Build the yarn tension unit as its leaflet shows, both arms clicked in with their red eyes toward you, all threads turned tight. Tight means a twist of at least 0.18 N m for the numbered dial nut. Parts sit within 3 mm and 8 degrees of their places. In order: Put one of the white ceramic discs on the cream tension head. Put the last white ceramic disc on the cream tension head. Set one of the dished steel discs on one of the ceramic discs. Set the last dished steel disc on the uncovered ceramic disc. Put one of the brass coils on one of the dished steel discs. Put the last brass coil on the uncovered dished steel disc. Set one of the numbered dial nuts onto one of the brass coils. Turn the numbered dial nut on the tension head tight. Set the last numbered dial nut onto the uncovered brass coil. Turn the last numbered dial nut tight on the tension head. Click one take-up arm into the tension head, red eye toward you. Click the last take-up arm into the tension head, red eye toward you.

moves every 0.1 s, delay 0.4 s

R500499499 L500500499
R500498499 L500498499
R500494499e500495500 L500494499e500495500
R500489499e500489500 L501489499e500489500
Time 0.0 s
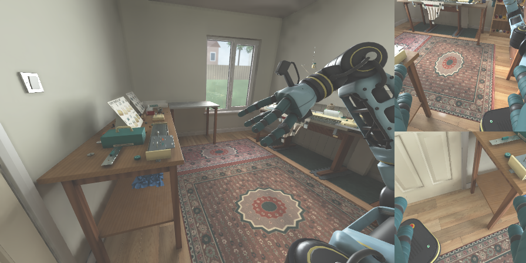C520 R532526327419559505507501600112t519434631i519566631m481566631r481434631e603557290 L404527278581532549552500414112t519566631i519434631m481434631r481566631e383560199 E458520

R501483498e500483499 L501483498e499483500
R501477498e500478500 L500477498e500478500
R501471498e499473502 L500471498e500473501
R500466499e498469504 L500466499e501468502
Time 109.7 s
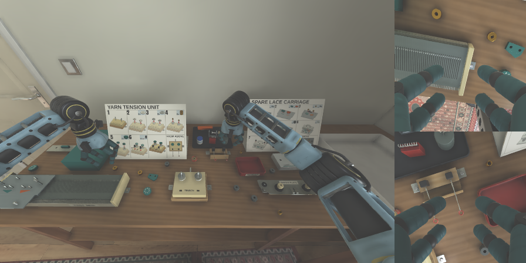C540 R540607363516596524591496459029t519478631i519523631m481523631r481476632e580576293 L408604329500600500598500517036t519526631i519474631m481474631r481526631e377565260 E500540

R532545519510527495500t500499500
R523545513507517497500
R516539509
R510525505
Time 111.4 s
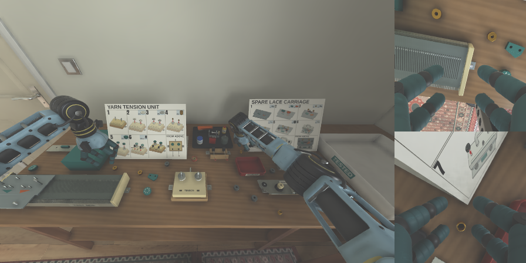C540 R564639377538590522551499414027t519479631i519521631m481521631r481479631e570581294 L408604329500600500598500517036t519526631i519474631m481474631r481526631e377565260 E500540

hold
hold
Rt500505500i500494500m500494500r500505500
hold
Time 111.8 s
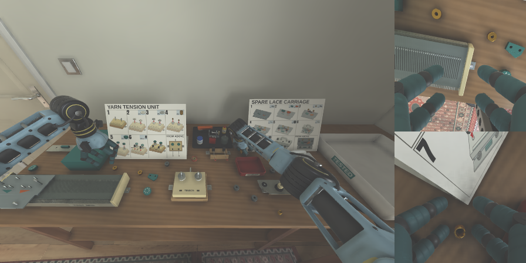C540 R564644377538590522551500414027t519479631i519521631m481521631r481479631e569583294 L408604329500600500598500517036t519526631i519474631m481474631r481526631e377565260 E500540

Rt500505500i500494500m500494500r500505500
Rt500505500i500494500m500494500r500505500
Rt500505500i500494500m500494500r500505500
Rt500505500i500494500m500494500r500505500
Rt500505500i500494500m500499500r500501500
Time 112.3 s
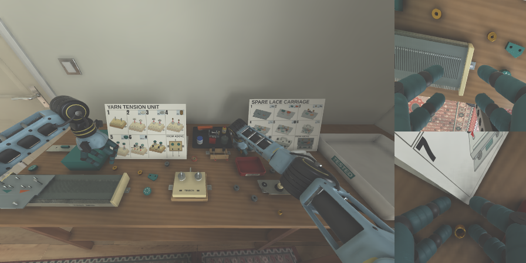C540 R564644377538590522551500414017t519484631i519516631m481516631r481483631e569583294 L408604329500600500598500517036t519526631i519474631m481474631r481526631e377565260 E500540

Rt500505500i500494500m500500499r500500499
Rt500505500i500495500
Rt500501500i500498499m500495499r500504499
Rt500502498i500495497m500491497r500508498
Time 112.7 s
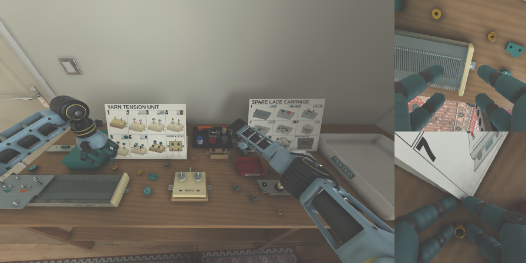C540 R564644377538590522551500414002t519491631i519509631m481513632r481485632e569582294 L408604329500600500598500517036t519526631i519474631m481474631r481526631e377565260 E500540

hold
hold
hold
R497489499i500498499
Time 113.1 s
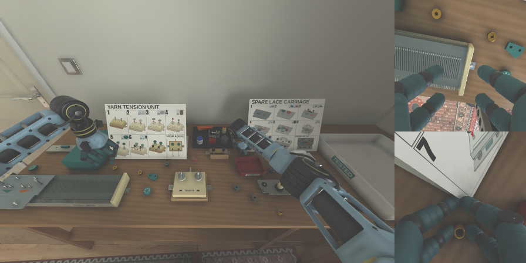C540 R564644377538590522551500414000t519493631i519506631m481512632r481486631e569583294 L408604329500600500598500517036t519526631i519474631m481474631r481526631e377565260 E500540

R494477500500499500500
R494460500500498500500
R496449498499496501500
R498441497497489502500
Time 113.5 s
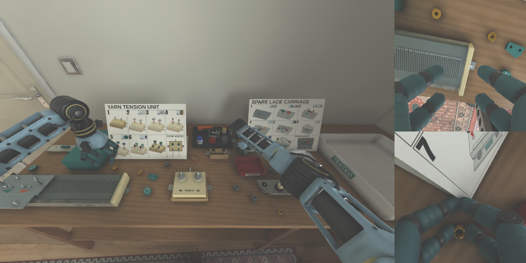C540 R564643377538590522551500414000t519493630i519505630m481512631r481486632e570582294 L408604329500600500598500517036t519526631i519474631m481474631r481526631e377565260 E500540

R499456497497489502500
hold
Rm500493498
R501500499
